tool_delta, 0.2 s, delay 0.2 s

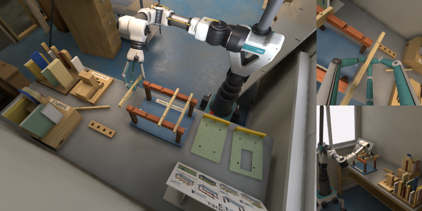R -174 692 533, -23 81 -54, -92 1 40, 6, tips 0 -14 199, 3 5 198, -6 5 197. Base. Camera 927, -4 85 52, 100 5 0

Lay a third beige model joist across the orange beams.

R512389490502500498499t500518494i486484492m513489494 B500500500
